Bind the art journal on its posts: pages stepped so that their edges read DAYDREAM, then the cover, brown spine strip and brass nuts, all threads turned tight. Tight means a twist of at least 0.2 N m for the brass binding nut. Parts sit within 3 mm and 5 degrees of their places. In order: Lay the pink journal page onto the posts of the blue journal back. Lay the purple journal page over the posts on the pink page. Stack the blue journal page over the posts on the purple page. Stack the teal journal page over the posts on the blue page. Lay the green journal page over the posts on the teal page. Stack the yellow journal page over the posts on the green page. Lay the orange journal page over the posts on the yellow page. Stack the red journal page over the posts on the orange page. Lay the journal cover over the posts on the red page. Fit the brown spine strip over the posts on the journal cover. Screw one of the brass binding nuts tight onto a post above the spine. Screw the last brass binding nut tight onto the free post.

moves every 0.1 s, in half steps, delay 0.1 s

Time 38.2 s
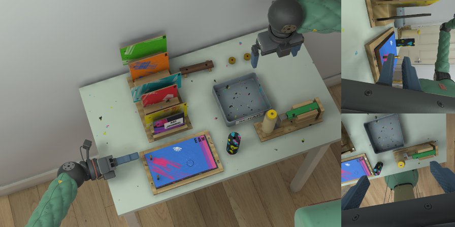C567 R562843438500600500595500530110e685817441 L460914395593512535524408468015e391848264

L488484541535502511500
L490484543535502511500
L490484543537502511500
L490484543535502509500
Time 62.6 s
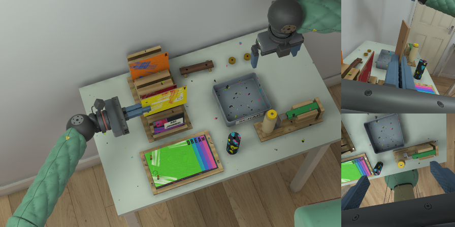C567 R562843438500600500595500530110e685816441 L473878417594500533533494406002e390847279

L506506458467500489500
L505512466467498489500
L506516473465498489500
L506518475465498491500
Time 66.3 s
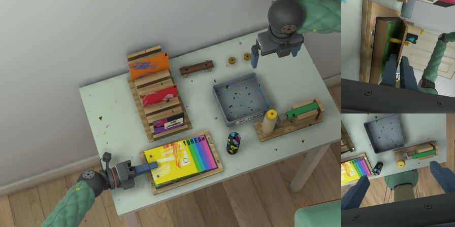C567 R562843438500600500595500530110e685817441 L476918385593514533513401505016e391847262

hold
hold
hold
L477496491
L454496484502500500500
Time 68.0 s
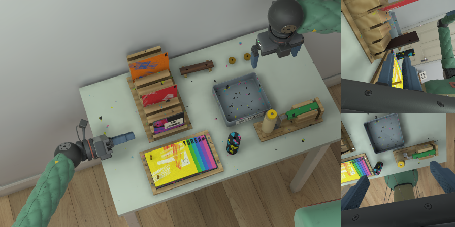C567 R562843438500600500595500530110e685816441 L457909412593508535527420446016e390849278

L488480557535502511500
L488478559535502509500
L490478559535502509500
L488480559533500511500
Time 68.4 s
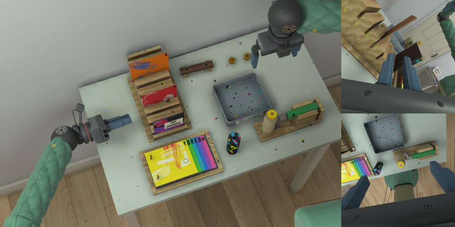C567 R562843438500600500595500530110e685816441 L454905425593505535531439427016e391852289

L488478559533500511500e507514564
L488478559535502509500e509514566
L488480557535502511500e511518568
L488480557535502511500e513520568
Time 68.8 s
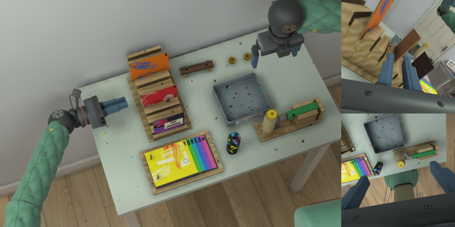C567 R563843438500600500595500530110e685816441 L451901438594503535533462414016e392854300

L488478557535502509500
L490480557533502509500
L502480559531500510500
L514482556529500510500
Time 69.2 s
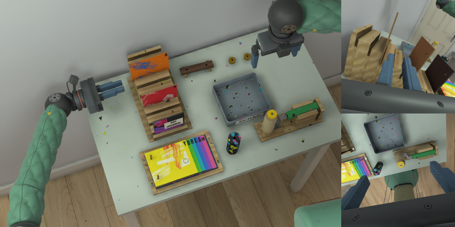C567 R562843438500600500595500530110e685816441 L449898451594501534533488407016e395858311

L531486543520500505500
L545492526508500501500e514510544
L552494519
L546494514
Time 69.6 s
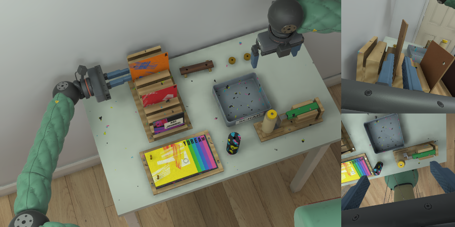C567 R562843438500600500595500530110e685816441 L457896458594500533533497406016e397859318

L529496508
hold
hold
hold
L504496499500500500484
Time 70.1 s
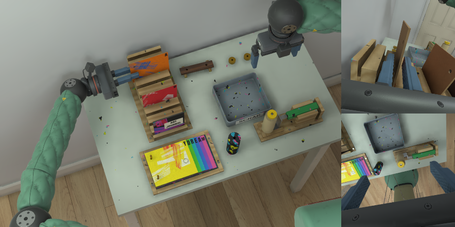C567 R562843438500600500595500530110e685816441 L460896460594499533533497406016e398860319

L504496499
hold
hold
hold
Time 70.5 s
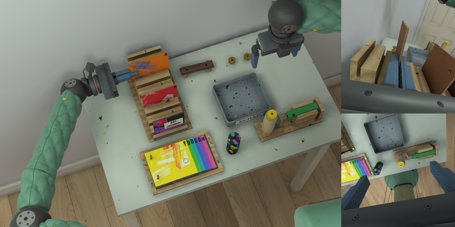C567 R563843438500600500595500530110e685816441 L461896459594499533533497406002e398860319

hold
L502484500
L502462500
L500440498e499482506
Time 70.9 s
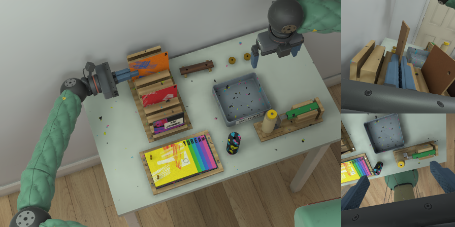C567 R562843438500600500595500530110e685816441 L460893460594500533533496406002e398859319

L502424498e497472504
L504418499e499472508
L502416498e499474506
L502432498
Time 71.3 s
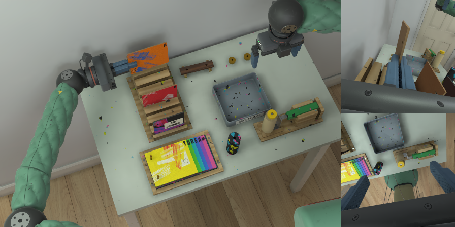C567 R563843438500600500595500530110e685816441 L460877460594500534534497406002e396851317

L502466498
hold
hold
hold
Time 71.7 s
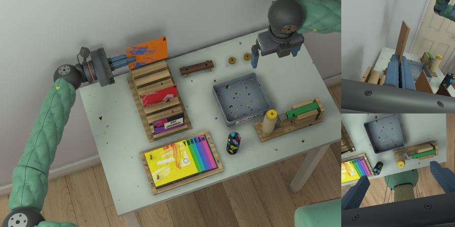C567 R562843438500600500595500530110e685816441 L460873460594499533533497406002e396850316

L511496461484500496500
L521496422471500490500
L521498408465500487500e485490435
L520502416465500487500e489486448
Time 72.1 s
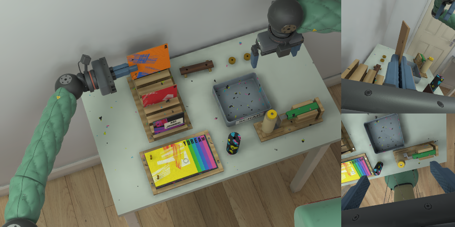C567 R562843438500600500595500530110e685816441 L463873447594500534533478408002e393848304

L518510428465500489500
L517520432463500489500
L517522436465500491500
L515522435465500491500
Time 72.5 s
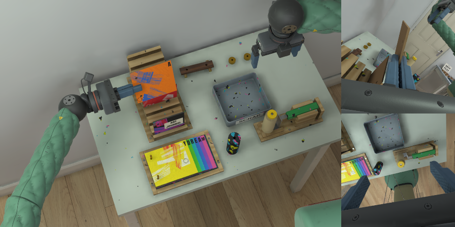C567 R563843438500600500595500530110e685816441 L466877432594501535531452418002e391846291

L515520435465498491500
L517520436465498491500e497490461
L517522436463500491500
L517522436463500489500
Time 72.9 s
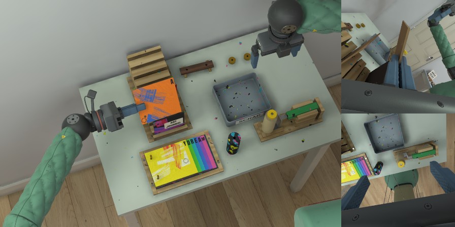C567 R562843438500600500595500530110e685816441 L469882418594504535528429435002e390844280

L515524435465498491500
L515522435465498491500
L517522436465500491500
L517522436465500491500
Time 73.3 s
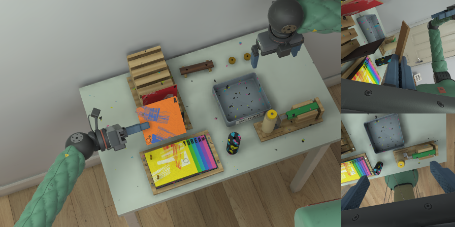C567 R562843438500600500595500530110e685816441 L472888404593507535523413457002e390844268

L517524438463498491500
L514530441463498493500
L514542445464496497500
L513552451464496501500
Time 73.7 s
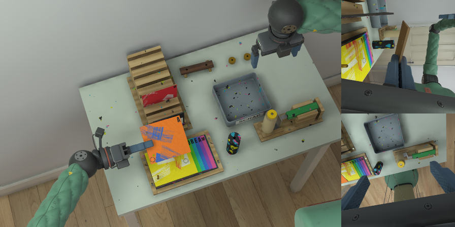C567 R563843438500600500595500530110e685817441 L475896391593512534519403483002e391844258

L509562463465496507500
L508568473466496510500
L506560483477496509500
L506548489487498506500e495500524
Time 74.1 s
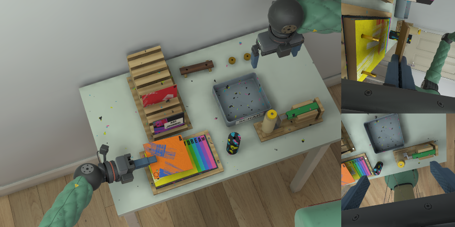C567 R562843438500600500595500530110e685817441 L476910385591525533524403507002e392845256

L503526494
hold
L502498498
hold
hold
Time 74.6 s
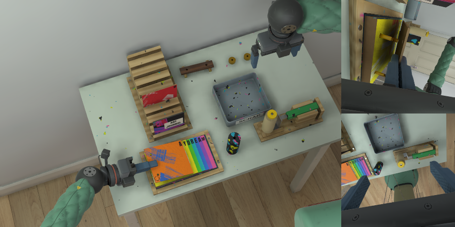C567 R562843438500600500595500530110e685817441 L476914385591527533525404509002e391844258

L502502498501502496500
L504506501503502492500
L504508501503500490500
L502508500503498490500
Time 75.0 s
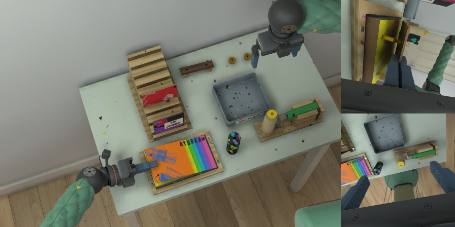C567 R562843438500600500595500530110e685817441 L476915385592522532521402507002e391845260

L500512498504500488500
L503512496504500488510
L504506499503500492500
hold
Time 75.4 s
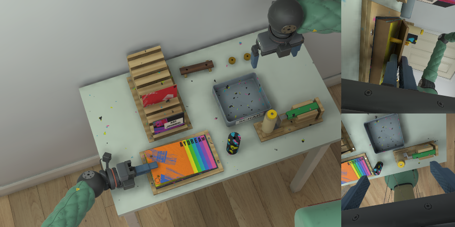C567 R562843438500600500595500530110e685817441 L476918385593514533513401505012e391847262

hold
hold
hold
L477496491
L452496483502500500504
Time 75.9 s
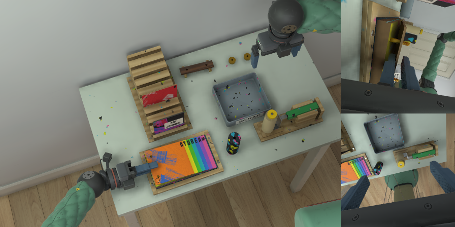C567 R563843438500600500595500530110e685817441 L474918384593514533513401505012e391847261

L443494486508500501500
L450490497516502504500
L470488516523502507500
L487488533531502510500
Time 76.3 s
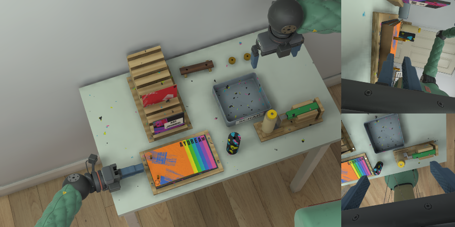C567 R562843438500600500595500530110e685817441 L464917384593512534515401494016e392846258

L496486542535502511500
L497486540537502511500
L495486540537502511500
L497486540535502511500e495506548
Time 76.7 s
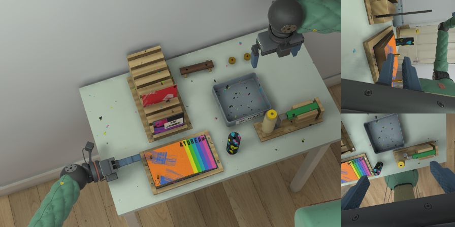C567 R562843438500600500595500530110e685817441 L462914393593510535523408467016e391848264

L497486538535502511500e496502546
L497486540537502511500
L497486540537502509500
L497486540535504509500
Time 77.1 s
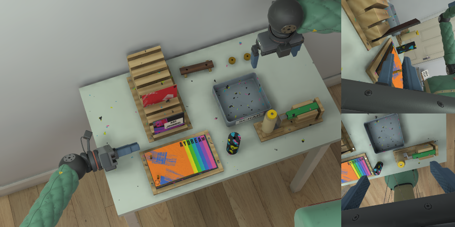C567 R562843438500600500595500530110e685817441 L461912402593508536528423443016e390848272

L497486538535502511500
L497486540535502511500
L497486540535502511500
L497488540535502511500
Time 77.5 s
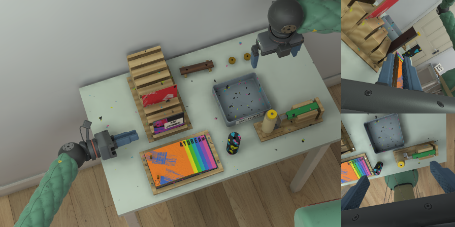C567 R562843438500600500595500530110e685816441 L460910411593505535532442425016e390851279

L497486538537502511500
L497486538537502511500e503514549
L497486538535502511500e503512549
L497486540535502509500e504512547
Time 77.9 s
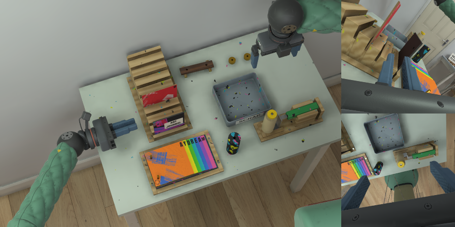C567 R562843438500600500595500530110e685816441 L459908420594503535534468412016e391853286

L497486540535502509500
L499484540535502511500
L506488541535502511500
L519488541533502511500
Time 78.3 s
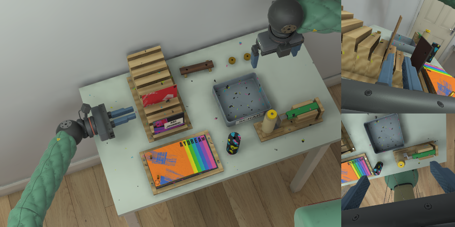C567 R562843438500600500595500530110e685817441 L458905429594500533533495406016e392856294

L534490535521502507500
L547492527510500503500
L552496519e508512542
L550496515502500500500e507506535
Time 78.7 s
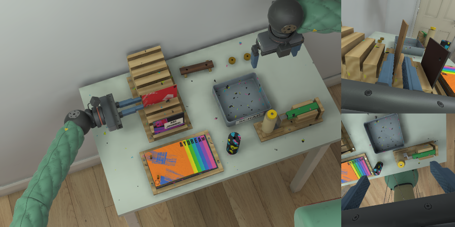C567 R562843438500600500595500530110e685816441 L467905436594500533533506406016e393858301

L531496508
hold
hold
hold
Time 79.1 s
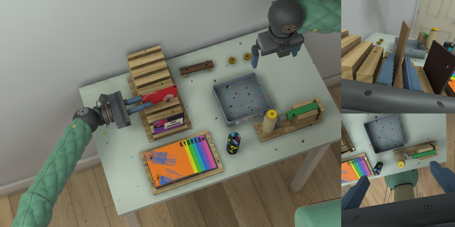C567 R562843438500600500595500530110e685816441 L471905437595500533533506406016e393858303

L502496498500500500484
hold
hold
hold
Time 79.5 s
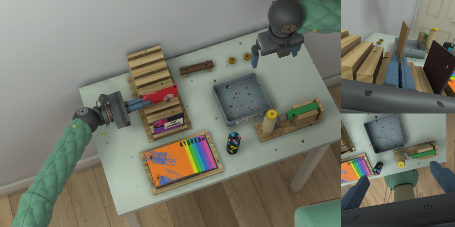C567 R563843438500600500595500530110e685816441 L471905437595500533533506406002e393858303

L502492498
L502474498
L502450498
L502432498
L502420500
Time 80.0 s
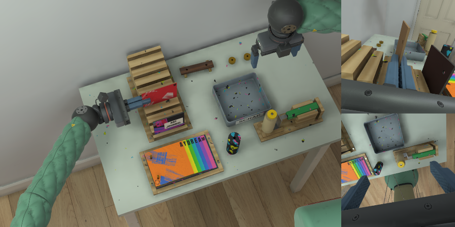C567 R562843438500600500595500530110e685816441 L471898437595500533533506406002e393855301

L502416498e497472504
L502422498
L502450500
hold
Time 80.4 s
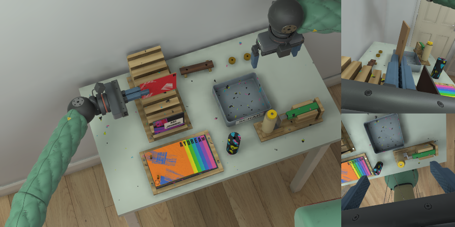C567 R563843438500600500595500530110e685816441 L471882437594500533533506406002e392850299

L502496498
hold
hold
hold
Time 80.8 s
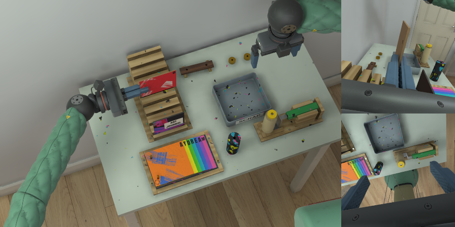C567 R562843438500600500595500530110e685816441 L471881437595500533533506406002e392850298

hold
L503496496
hold
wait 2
L505494476485500494500
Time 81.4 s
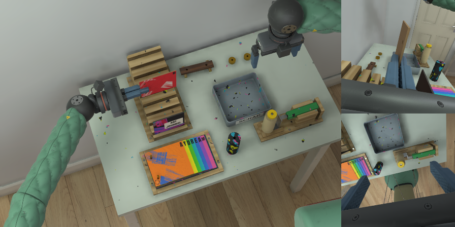C567 R562843438500600500595500530110e685816441 L471881437595500533533506406002e392850298

L508492453469500490500
L508494445465498489500
L509496449465498489500
L508498455465500489500e497484477
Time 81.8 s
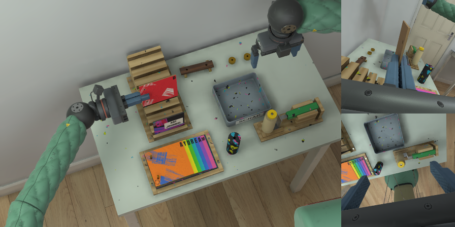C567 R562843438500600500595500530110e685816441 L472880428594500534533484407002e390848288

L508500457463500489500
L508502459463498489500
L508504457463498491500
L508502459467500491500
